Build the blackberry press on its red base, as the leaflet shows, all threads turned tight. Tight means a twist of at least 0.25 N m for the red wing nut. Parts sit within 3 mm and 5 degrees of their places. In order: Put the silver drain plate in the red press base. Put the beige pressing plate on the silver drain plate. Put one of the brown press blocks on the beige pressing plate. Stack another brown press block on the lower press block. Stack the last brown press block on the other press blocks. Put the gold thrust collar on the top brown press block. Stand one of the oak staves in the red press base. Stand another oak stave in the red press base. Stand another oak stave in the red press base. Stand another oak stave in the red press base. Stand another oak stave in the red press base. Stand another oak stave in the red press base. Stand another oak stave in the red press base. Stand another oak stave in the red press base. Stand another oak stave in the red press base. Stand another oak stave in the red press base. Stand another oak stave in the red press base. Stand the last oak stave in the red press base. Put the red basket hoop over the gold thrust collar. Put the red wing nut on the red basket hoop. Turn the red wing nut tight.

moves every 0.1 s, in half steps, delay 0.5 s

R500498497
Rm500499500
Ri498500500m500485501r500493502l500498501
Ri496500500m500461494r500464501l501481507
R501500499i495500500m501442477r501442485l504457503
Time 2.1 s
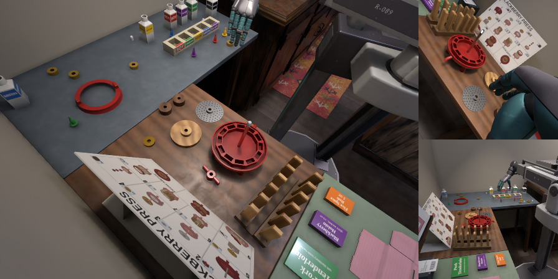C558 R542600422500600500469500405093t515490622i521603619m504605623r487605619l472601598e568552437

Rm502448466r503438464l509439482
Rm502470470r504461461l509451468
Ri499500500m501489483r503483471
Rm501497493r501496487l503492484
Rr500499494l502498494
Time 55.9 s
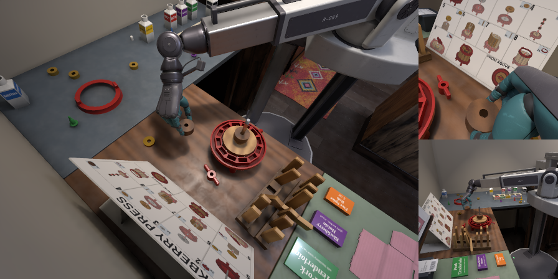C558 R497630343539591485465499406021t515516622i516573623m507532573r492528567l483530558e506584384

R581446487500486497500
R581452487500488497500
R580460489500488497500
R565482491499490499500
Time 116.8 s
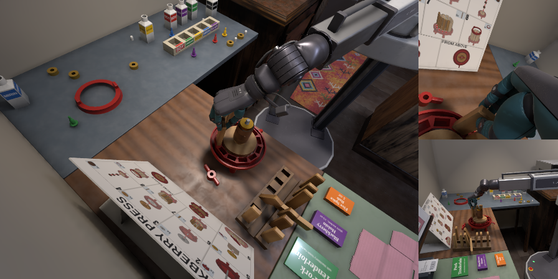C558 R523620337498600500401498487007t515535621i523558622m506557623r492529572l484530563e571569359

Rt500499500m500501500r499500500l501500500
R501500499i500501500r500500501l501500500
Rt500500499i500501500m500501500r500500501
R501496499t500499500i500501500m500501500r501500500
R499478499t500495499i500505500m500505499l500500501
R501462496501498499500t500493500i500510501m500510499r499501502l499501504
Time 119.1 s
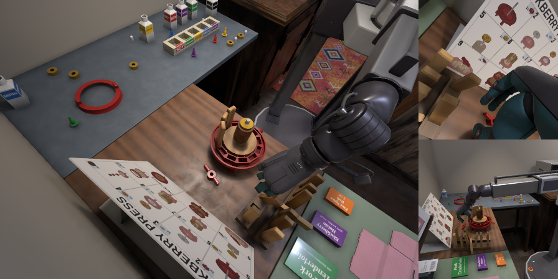C558 R554620293501596527420517443028t515526622i524569623m506569623r492531578l482532570e588565317

hold
hold
R497512506t500501500m500499500
R493526510500502497500t500505500i500497500m500495500
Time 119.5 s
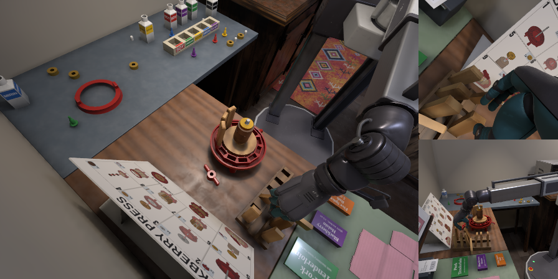C558 R560624284499595532426521436028t515526622i524569623m506569623r492531578l482532570e592569308

R493530510t500506500i500496500m500494500
R495526509500502497500i500496500m500494500
R497516506t500505500i500495500m500494500
Rt500505500i500496500m500494500
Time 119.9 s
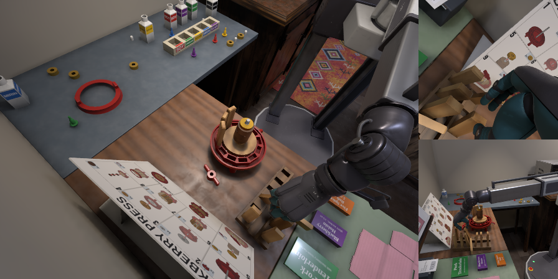C558 R560624284499595532426521436028t515526622i524569623m506569623r492531578l482532570e592569308

Rt500505500i500495500m500494500
Rt500499499i500496499
R500500500t500499499i500495499m500500499
Rm500500499
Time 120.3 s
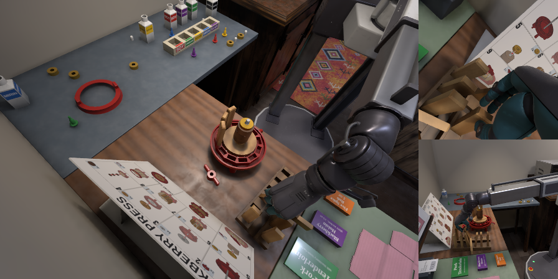C558 R559630286501595532426522437018t515531622i524565623m506564623r492531578l482532570e590573310

Ri500500501
Ri500498500
Rt501507499m500497499r500500499
Rt502515495i499493498m499493497r500499496l501500498
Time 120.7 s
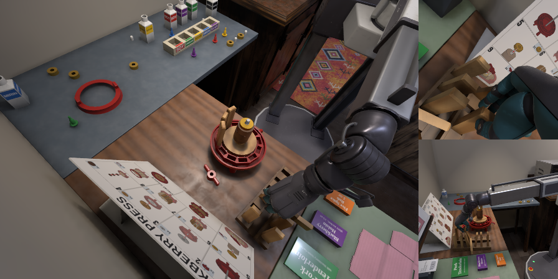C558 R559630286501595532426522437011t515533623i524561623m506559624r492531578l482532570e590574310

Rt503522491i498490497m499489495l501499496
Rt502522490i497489496m499489494r500499496
Rt502522491i497488496m499488495r500499496l501499496
Rr500499496l501500496
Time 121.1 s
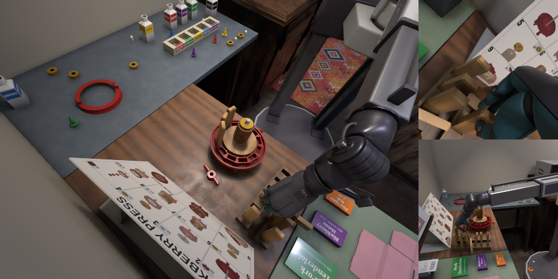C558 R559630286501595532426522437012t515531622i524558622m506559623r492531578l482532570e590574310

Rr500499496l501500496
Rr500499496l502499500
hold
hold
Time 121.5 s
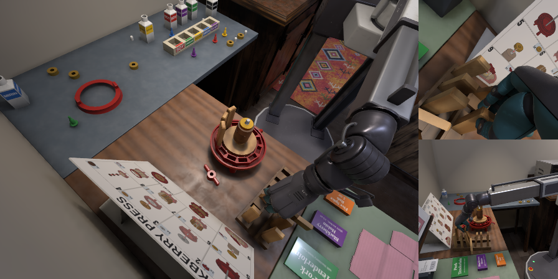C558 R559630286501595532426522437008t515534621i524557622m506558622r492531575l483531567e590574310

hold
hold
hold
hold
hold
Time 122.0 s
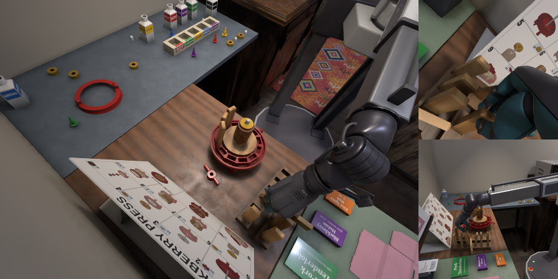C558 R559630286501595532426522437007t515534622i523556621m505557623r492529571l484530563e590574310

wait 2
R500476500
R496454504
R479448527494502500500
R459450552487504502500
R446458569483506501500
R442464574483506501500
R443470572485504502500
R446474569485504502500
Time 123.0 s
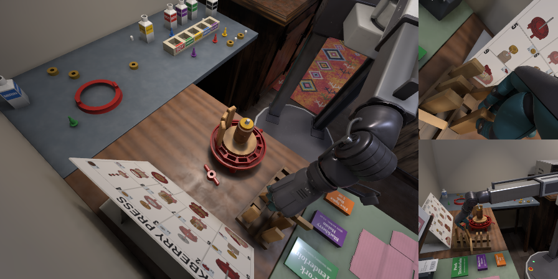C558 R558625287501595532426522437007t515534622i523556621m505557623r492529571l484530563e590570311

R443476572485504502500
R440478578485504502500
R440484578485504502500
R442494574486504501500
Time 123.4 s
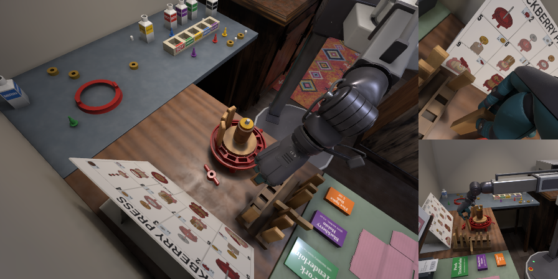C558 R548616300501598521423514437007t515534622i523556621m505557623r492529571l484530563e582562328

R456510555489502501500
R473522533493502502500
R488518513496502502500
hold
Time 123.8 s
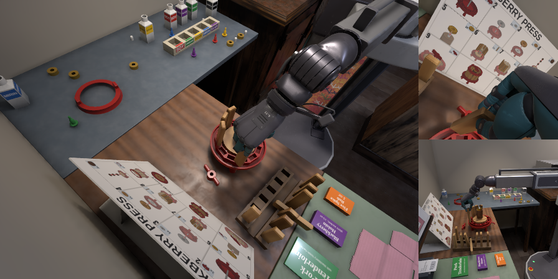C558 R535610316500600508421506438007t515534622i523556621m505557623r492529571l484530563e573559347

hold
R501500499
hold
hold
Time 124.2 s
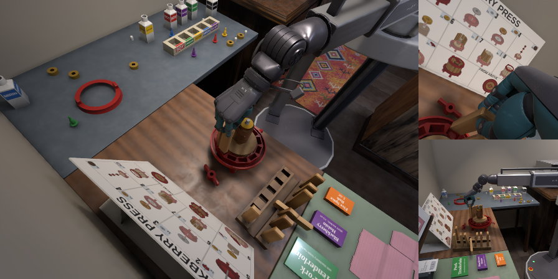C558 R525612328500600499420499440007t515534622i523556621m505557623r492529571l484530563e566562362

R501500499
hold
R501500499
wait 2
R503502497503504500500
R507504495507506501500
R508506494507506501500
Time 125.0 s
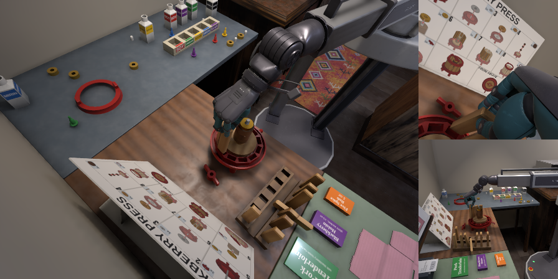C558 R525613328499600499420499440007t515534622i523556621m505557623r492529571l484530563e566563362

R505506494506506500500
R503508497
R500512500
R500518500
R500522497
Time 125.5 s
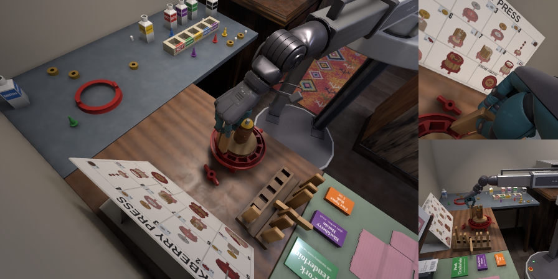C558 R526614328499600502418500442007t515534622i523556621m505557623r492529571l484530563e567563361

R500522497
R501516499
R500508500
hold
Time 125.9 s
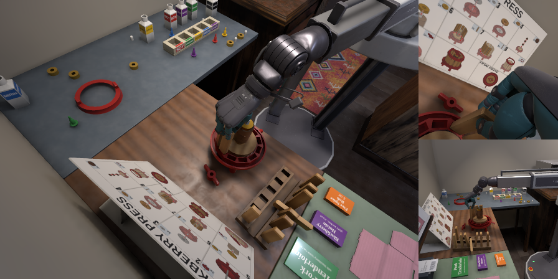C558 R527616328499600504417502444007t515534622i523556621m505557623r492529571l484530563e568564359

hold
hold
R501502499t501512496i499494498m500494497r500500499l500500501
Rt501500500i500499500m500501500r500500501l500500501
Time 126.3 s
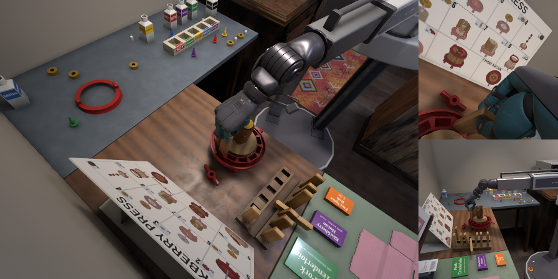C558 R527620328499600504417502444007t515534622i523556621m505557623r492529571l484530563e568568359

Rt500499500i500501500r500500499l501500500
R499500499r500500499l501500500
Rt500500499i500501500m500501500r500500499
R500496497t500499500
R501478499t500496500i500505501m500505500l500500501
R501462496t500492500i500510501m500509500r499501503l499501504
R510466474500496500500t500494500i500511501m501509500
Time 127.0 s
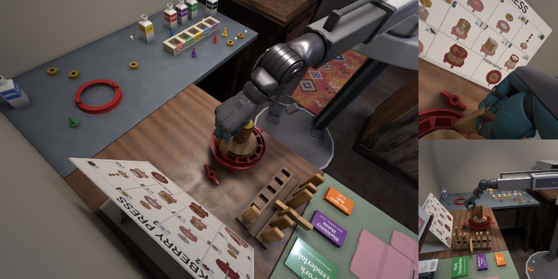C558 R527620328499600504417501444011t515532622i523558622m505558623r492529572l484529563e568568359

R518478447499494499500t500498500r499501503
R526494426499492499500r500501503l500501503
R531508415497492500500
R531514412497490500500r500501502l500501502
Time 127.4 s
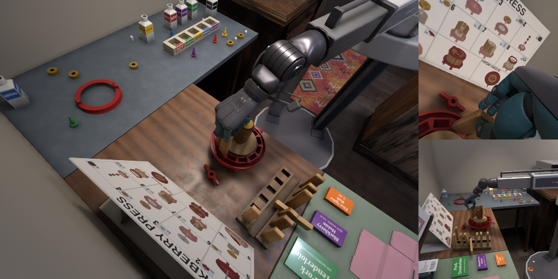C558 R527617328499600504417501444016t515530622i523561622m505561623r492529572l484529563e568567359

R530516416499490499500l500501502
R531518415499492499500
R531520412497492500500l500501502
R531522412496492499500
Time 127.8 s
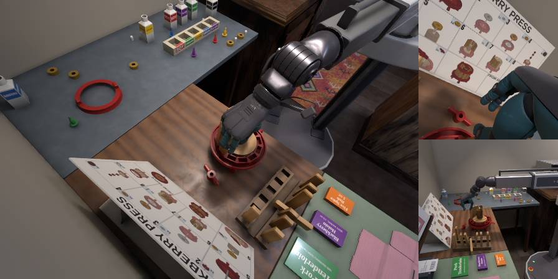C558 R530613318500600503419502441029t515526622i523570624m506569623r491530576l483530566e570562351

R528524421496492499500
R522524439499492499500l500501501
R515520460499494499500
R507510480
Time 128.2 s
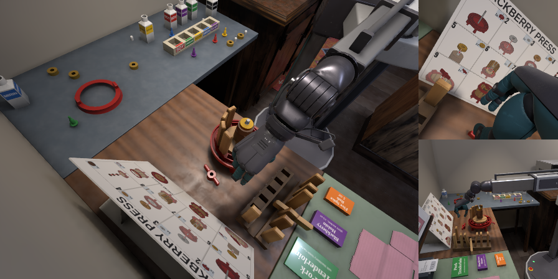C558 R538617296500600502424501435028t515526622i523570624m506569623r491531578l482531569e574565336

R503504494
Rl500500501
hold
hold
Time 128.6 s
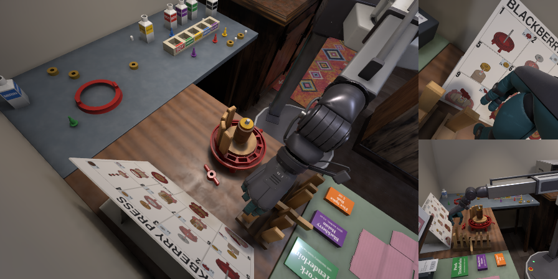C558 R544622281501600500428501430028t515526622i523570624m506569623r491532578l482532570e577570322

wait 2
R497498500
hold
R500500500
hold
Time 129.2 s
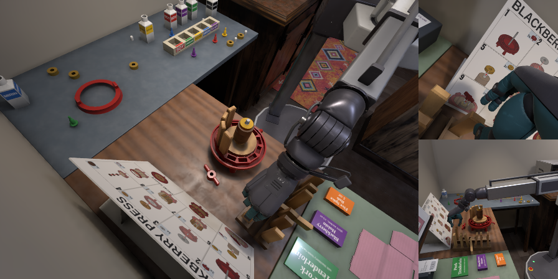C558 R544623279501600500429500430028t515526622i523570624m506569623r491532578l482532570e577572320

hold
R500514500t500504500i500490499m500496500
R500530500t500505500i500488498m500494500
R499534499t500505500
R499528499t500505500m500494500
R500516500501502501500t500504500i501500500m500494500
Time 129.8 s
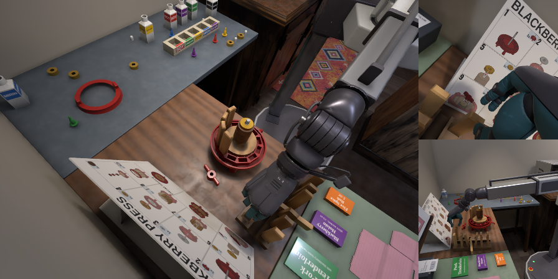C558 R544623279501600500429500430028t515526622i523570624m506569623r491532578l482532570e577571320

Rt500504500m500494500
R501500499500500500500t501500500i500505501m500494500
Rt501504499i499503501m500498499
Rt501513495i499498499m500494496r500499496l501500498
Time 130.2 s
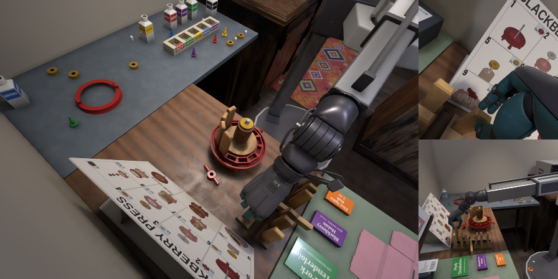C558 R544628279501600500429500430016t515530622i523559622m506564623r491532578l482532570e577576320

Rt502522491i498491498m499491495l501499496
Rt502521490i499490497m499489494r500499496l502499496
Rt502520491m499488494r500499496l502499496
Rm500487494r500499496l502500496
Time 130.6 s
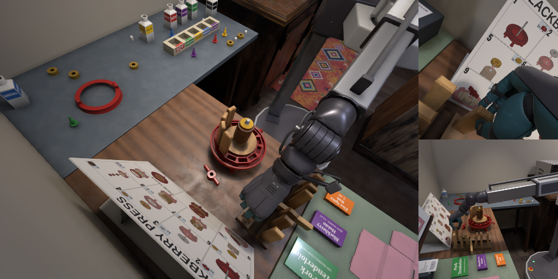C558 R544630279500600500428500430012t515532622i524561622m506558624r491532578l482532570e577578320

Rt501519492r500499496l501499496
Rr500499496l501499500
hold
Ri498492498l501499502
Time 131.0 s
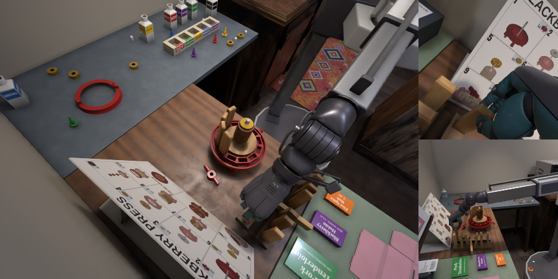C558 R544630279500600500428500430008t516536621i523560622m506558623r492531575l483531566e577578320

hold
hold
hold
hold
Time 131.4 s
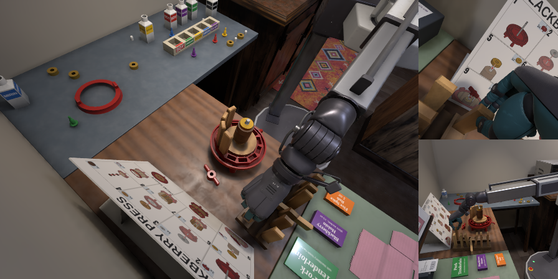C558 R544630279500600500428500430008t516536621i524559622m507558623r492529571l484530562e577578320

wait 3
R500476500
R497454506500498500500
R490448532500490500500
R483452560500482500500
R479462583500478500500
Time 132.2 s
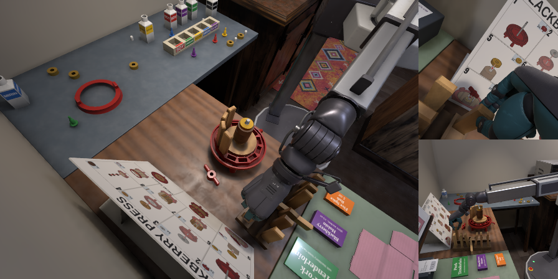C558 R544630279500600500428500430008t516536621i523560622m507558623r492529572l484529563e577578320

R477468592499476501500
R476476586499478501500
R479480580501480501500
R477482582501478501500
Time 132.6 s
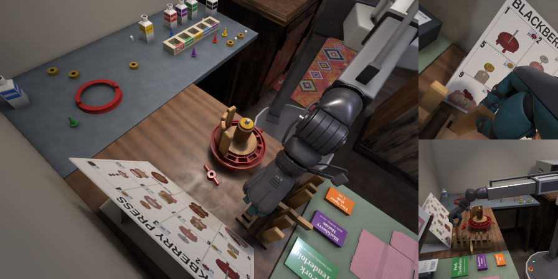C558 R544624281500600500429500429008t516536621i523560622m507558623r492529572l484529563e576571323

R478486585500478500500
R480494570500482500500
R486502549500486500500
R494504524
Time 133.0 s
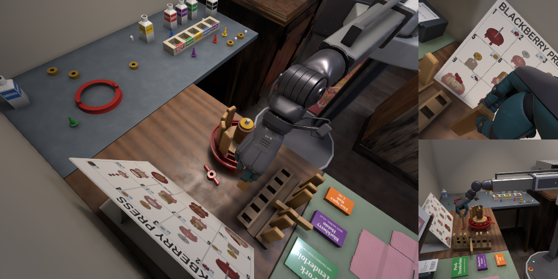C558 R539616299499600499442499418008t516536621i523560622m507558623r492529572l484529563e570565343

hold
hold
hold
hold
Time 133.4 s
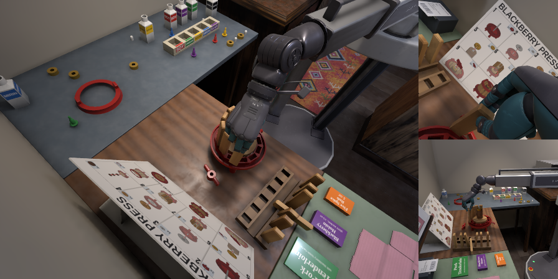C558 R534612318498600498457498410008t516536621i523560622m507558623r492529572l484529563e563563360

hold
R500500497
hold
hold
hold
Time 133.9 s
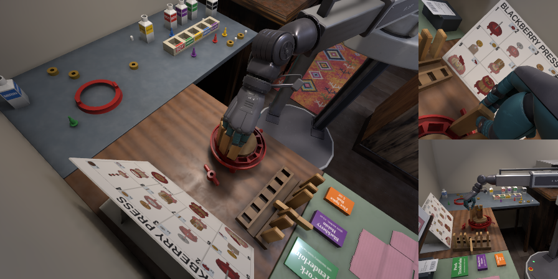C558 R533613322499600498460498408008t516536621i523560622m507558623r492529572l484529563e562563363

R501500501500494500500
R500502506499490499500
R500504506498492496500
R502506504500494497500
R500508503
R500512500
R500518497
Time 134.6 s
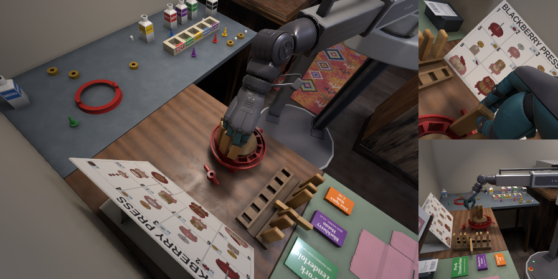C558 R533613322499600498463498407008t516536621i523560622m507558623r492529572l484529563e562563363

R501522499
R501522499
R500516500
R499508499
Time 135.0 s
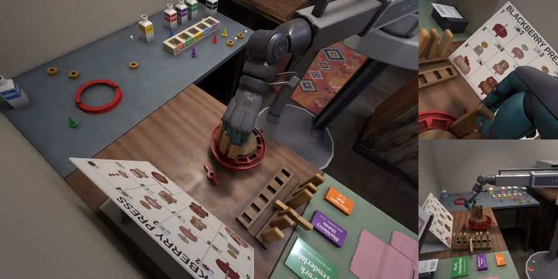C558 R533615323500600498466498406008t516536621i523560622m507558623r492529572l484529563e560564364

hold
hold
R501500499
Rt500515494i499494498m499490495l500500501
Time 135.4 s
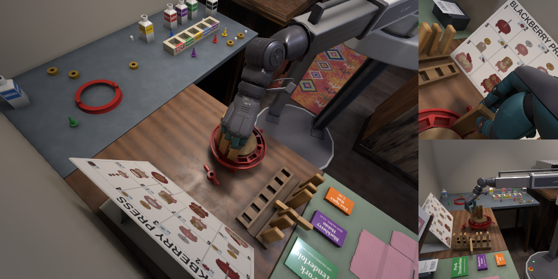C558 R533619323500600498466498406008t516536621i523560622m507558623r492529572l484529563e560568364

Rt500505499i500498500m500497499r500500499
R501502499t500499500i500501500m500501500r500500501l501500500
Rr500500501l501500500
R499500499i500501500m500501500r500500499
Rt500499500i500502500r500500499
R501496499t500497500i500504500m500503500
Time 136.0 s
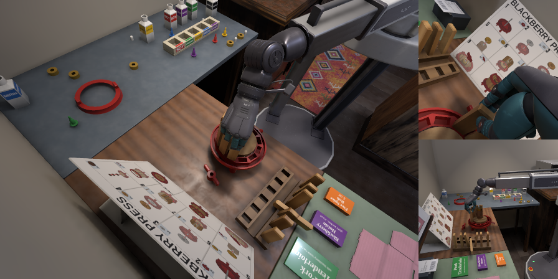C558 R533620323500600498466498406008t516536621i523560622m508558623r492529572l484529563e560569364

R501478499t500493500i500510501m500509500r500501502l500501502
R505462497t500493500i500508500m499509499r500501503l499501504
R528464490500506500500i500504500m499506500
R556478480500512500500m499502500r499501503l499502505
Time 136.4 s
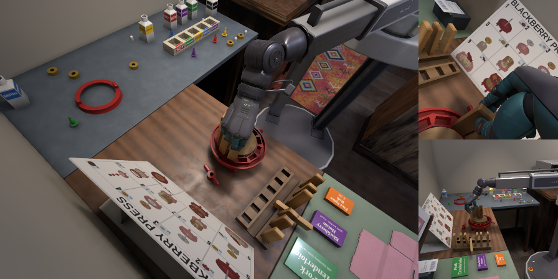C558 R533620323500600498466498406011t516534622i523561623m508560623r492529572l484529563e560569364

R579492472500516500500r499501503
R590506468500520500500l500502503
R596512468501520499500
R593514468501518499500l500501502
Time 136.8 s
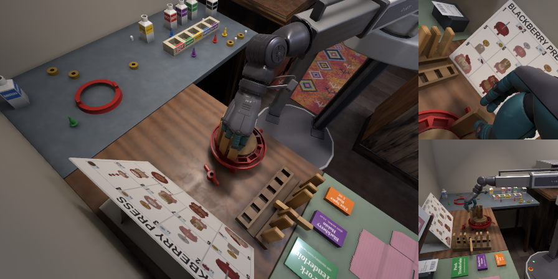C558 R534615323500600498466498406025t516528622i523569623m508567623r492530574l483529564e560565364

R583514470500516500500
R578514473500516500500t499500500
R582516472501518499500
R589520470501518499500
